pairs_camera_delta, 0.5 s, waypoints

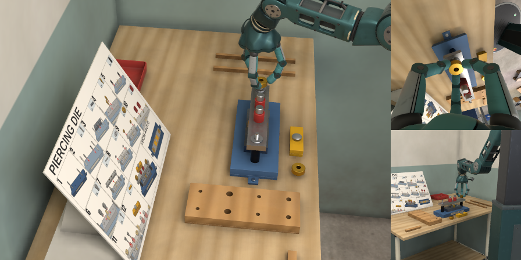R 161 -125 1564, 8 82 57, 57 43 -70, 26, tips 0 -21 151, 19 11 151, -18 11 151. Base. Camera 1849, 0 -76 -66

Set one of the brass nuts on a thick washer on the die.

position x=+1 y=+2 z=+0 rotation rx=-1.3 ry=+28.4 rz=+24.5 grip=-15 thumb thumb_x=+0 thumb_y=+14 thumb_z=-7 index index_x=-18 index_y=-9 index_z=-9 middle middle_x=+19 middle_y=-8 middle_z=-10 | base forward=+0 left=+0 turn_left=+0.0
